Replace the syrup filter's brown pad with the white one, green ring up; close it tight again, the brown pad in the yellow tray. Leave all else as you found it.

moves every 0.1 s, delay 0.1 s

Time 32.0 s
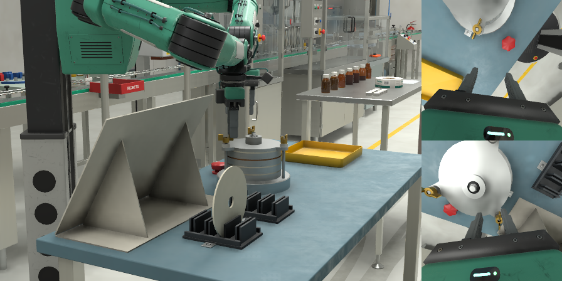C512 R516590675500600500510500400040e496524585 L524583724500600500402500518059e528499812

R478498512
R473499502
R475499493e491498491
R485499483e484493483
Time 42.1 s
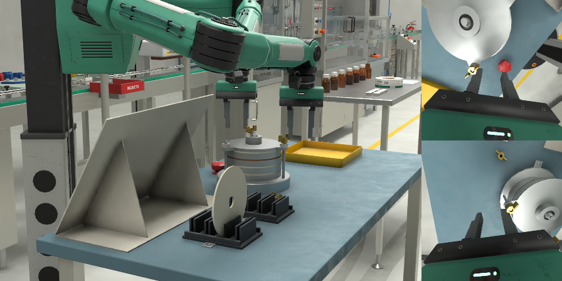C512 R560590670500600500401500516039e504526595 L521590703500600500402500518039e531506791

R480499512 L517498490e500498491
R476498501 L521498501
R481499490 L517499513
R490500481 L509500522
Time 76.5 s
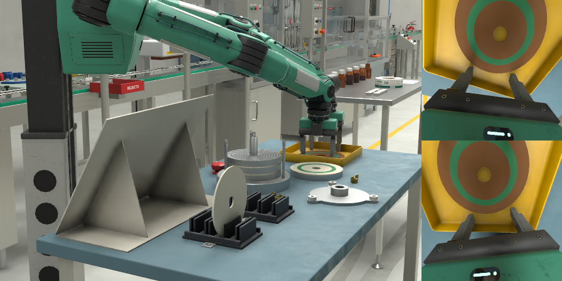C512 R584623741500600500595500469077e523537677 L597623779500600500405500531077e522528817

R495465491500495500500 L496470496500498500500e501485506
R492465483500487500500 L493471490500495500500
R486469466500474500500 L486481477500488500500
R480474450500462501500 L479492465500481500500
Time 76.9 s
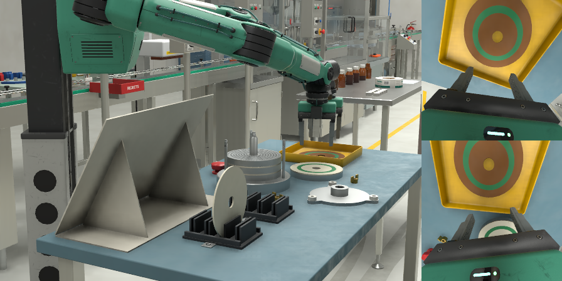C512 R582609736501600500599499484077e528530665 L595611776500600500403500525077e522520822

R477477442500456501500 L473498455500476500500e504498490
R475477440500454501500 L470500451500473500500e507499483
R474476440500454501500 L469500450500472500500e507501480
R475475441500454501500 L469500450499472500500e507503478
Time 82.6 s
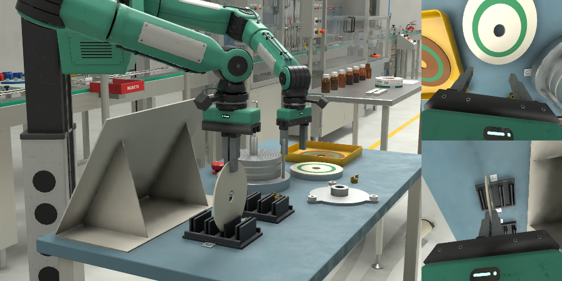C512 R512588577499600500412499548002e426502559 L564612722500600500430500429077e528521801

R504472506502501502500
R511475513505502505500
R523479523509504510500
R532483532512505514500
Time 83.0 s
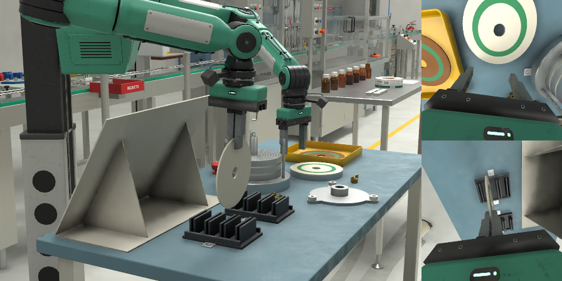C512 R515577581494600506414492550002e428502559 L563611722500600500430500429077e528521801

R537483537514505516500e567498506 Le500502498
R538482538515506517500
R537481540516506517500
R534484543517506517500
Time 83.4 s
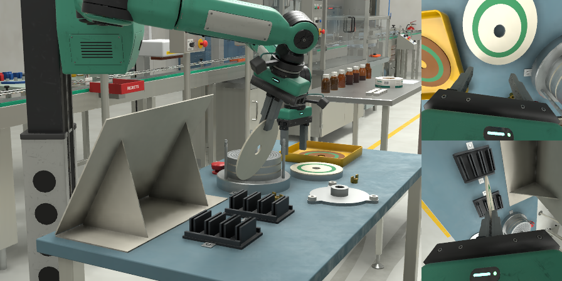C512 R534569599467589532427455551002e462501563 L564612722500600500430500429077e528521801

R529487545517506517500
R522491548517506518500
R514497551516506518500e542513523
R506502554515506517500e534514521
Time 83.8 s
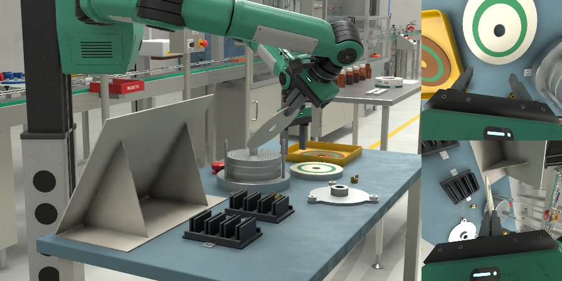C512 R545565617451569553445428543002e479504571 L564612722500600500430500429077e528521801

R498506554515506515500e522518516
R491510552514506514500e516521513
R486514550513506514500e512523511 L498499501
R484515549513505514500e509525511
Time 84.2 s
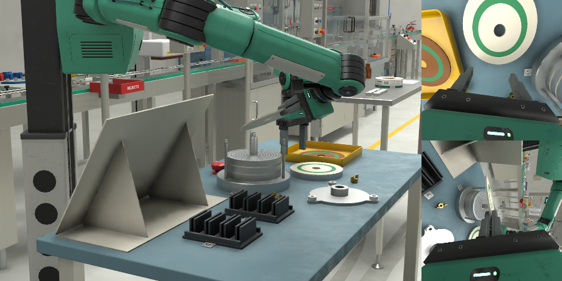C512 R543570643442539572471408527002e490514579 L564611722500600500430500429077e528521801

R484515548512505513500e510525512
R485515546511505512500e510525513
R490513539509504509500e509522513
R495512531506503506500
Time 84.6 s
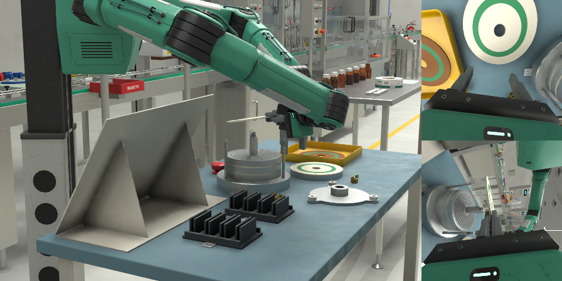C512 R537576660442517579489402514002e493521582 L564611722500600500430500429077e528521801

R500510524
R502508518
R502504510500500500500
hold
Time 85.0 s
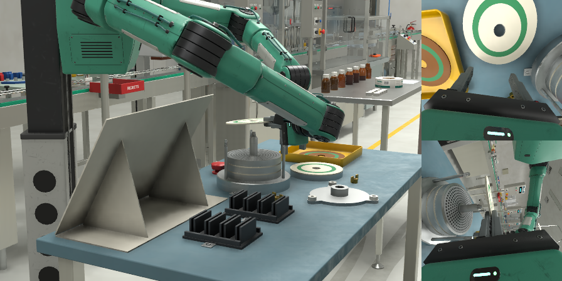C512 R538580670443512581493401510002e496527587 L564611722500600500430500429077e528521801

hold
R498499501
R498500501
R498505502
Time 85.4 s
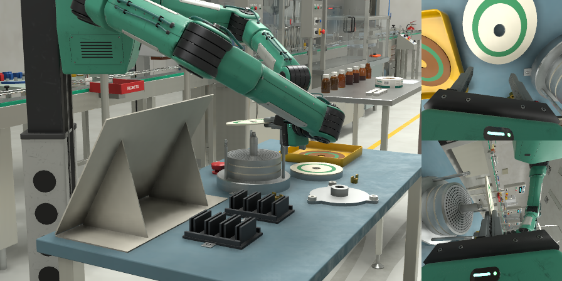C512 R538580670443512581493401510002e497528587 L564611722500600500430500429077e528521801

R498511502
R498513501
R499512501
R499512501
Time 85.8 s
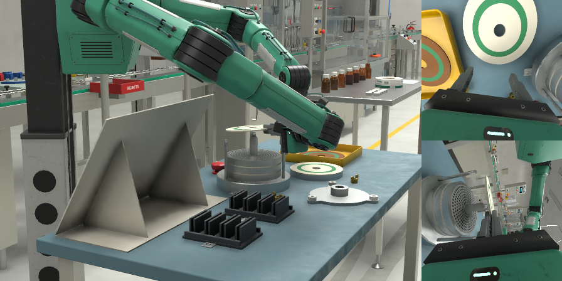C512 R538585670443512581493401510002e497530589 L564611722500600500430500429077e528521801

R499511501
R499511501
R498511501
R498511501
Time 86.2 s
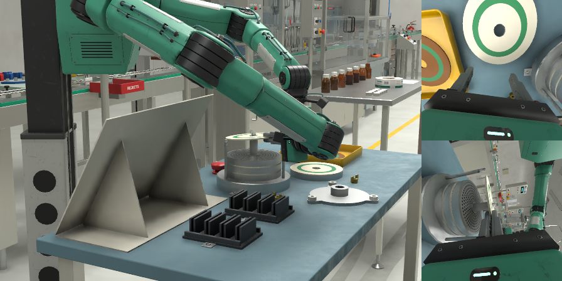C512 R538591670443512581493401510002e498533591 L564611722500600500430500429077e528521801

R499511501
R499512501e506505509
R499512502
R499511501
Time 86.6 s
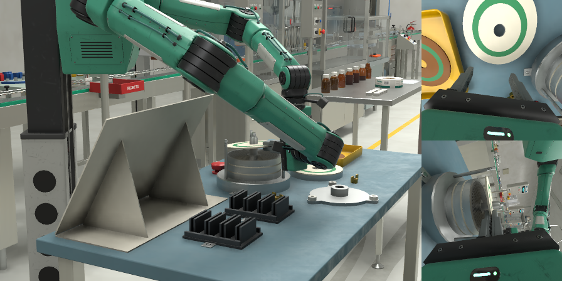C512 R538596670443512581493401510002e499536593 L564611722500600500430500429077e528521801

R498509501
hold
hold
hold
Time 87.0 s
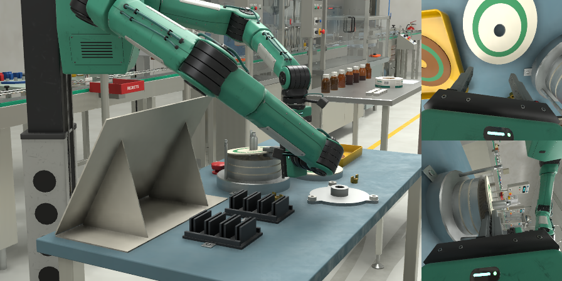C512 R538600670443512581493401510002e500538595 L564611722500600500430500429077e528521801

R499498501500500500511
R499496501
hold
hold
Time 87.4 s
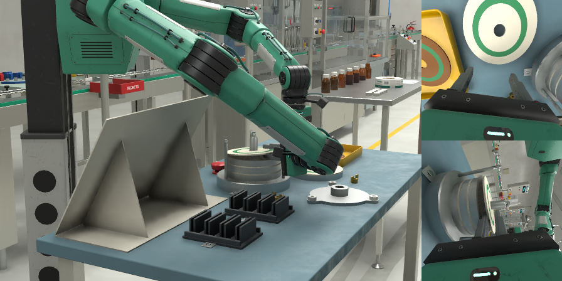C512 R538599670443512581493401510013e500538595 L564611722500600500430500429077e528521801

hold
R499499500
R502500497
R505500492
R506499491
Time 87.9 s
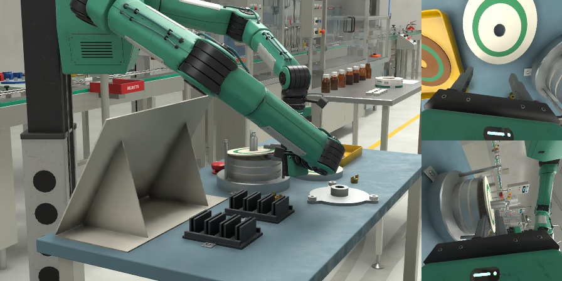C512 R539599669443512581493401510013e500538595 L564611722500600500430500429077e528521801

R506499490
R506498490
R505497492
R503498496
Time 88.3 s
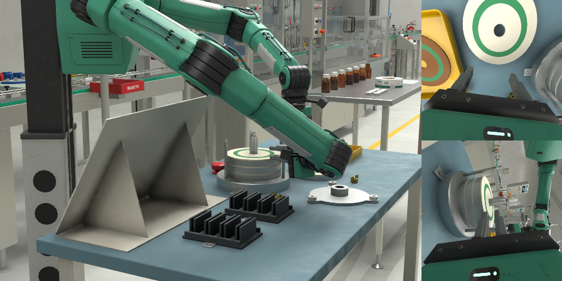C512 R542599664443512581493401510013e500538596 L564611722500600500430500429077e528521801

hold
hold
hold
R499490499495500496540
R501481498489500492540
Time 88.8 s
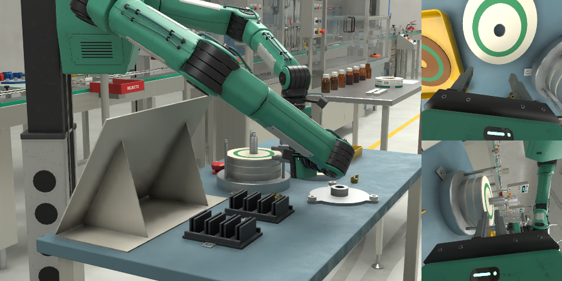C512 R543599663443512581493401510013e501538596 L564611722500600500430500429077e528521801

R505473497483500489540
R508470499480500487538
R511475502480500486500e501459489
R514484505479500486500e507466498
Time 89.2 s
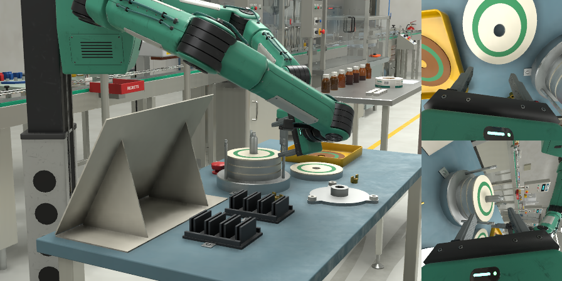C512 R545589662447539575478408532077e498523587 L564611722500600500430500429077e528521801

R517490509479500485500e509472503
R519493511479500485500e512474508
R521495513478500485500e518474515
R522496514478500485500e520473519
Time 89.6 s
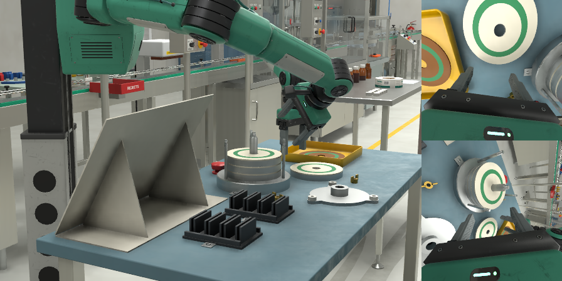C512 R554584666462575554457433561077e503506589 L564611722500600500430500429077e528521801

R523497514478500485500
R523497514478500485500
R522498513478500485500
R521500512479501485500
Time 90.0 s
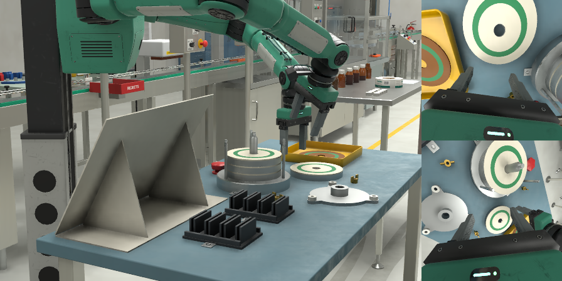C512 R564583672482595525446469578077e513494600 L564611722500600500430500429077e528521801

R520503513481505487500
R521507514485512490500
R523515517491528495500e521502539
R524523521497542499500e520514539
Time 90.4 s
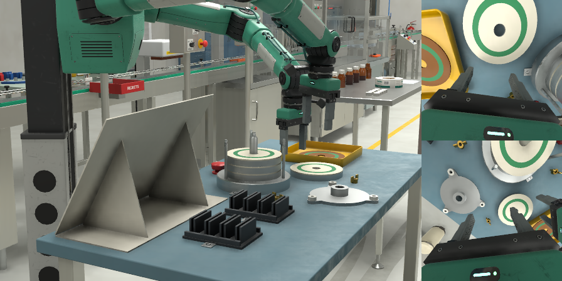C512 R573585676499600502450497587077e519489611 L564611722500600500430500429077e528521801

R524531523500548500500e519523540
R524536522500550500500e517529541
R523537521500550499500e515532541
R521534520500546499500e510532539
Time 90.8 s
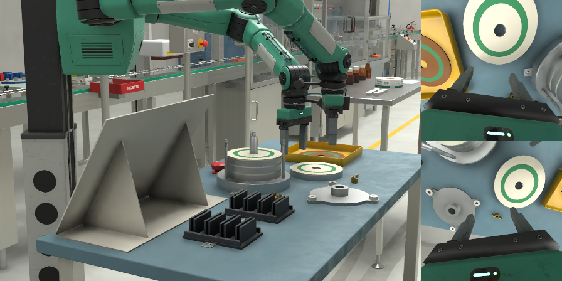C512 R584599686499600499518501598077e527497629 L564611722500600500430500429077e528521801

R516527516501536499500e507529532
R510518511501525499500
R504509505500513499500
R500502501500504500500
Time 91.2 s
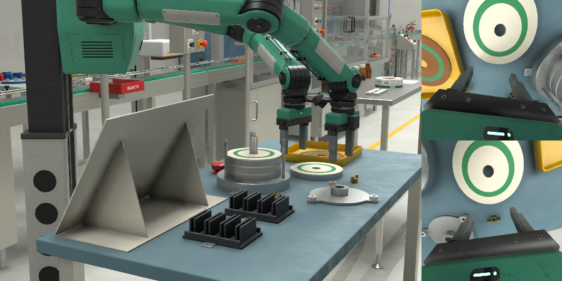C512 R592611693500600500568500574077e530508642 L564611722500600500430500429077e528521801

hold
hold
hold
hold
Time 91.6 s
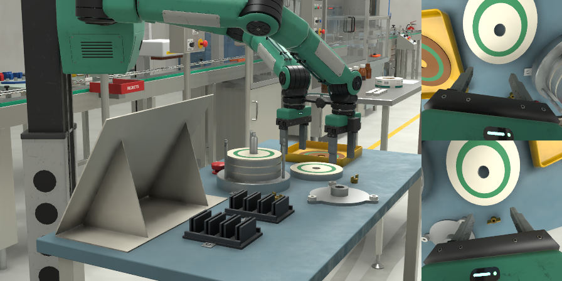C512 R593612693500600500570500571077e530508643 L564611722500600500430500429077e528521801

hold
R498499499
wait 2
R499498500
hold
R499504500503500503500 L499504500497500497500
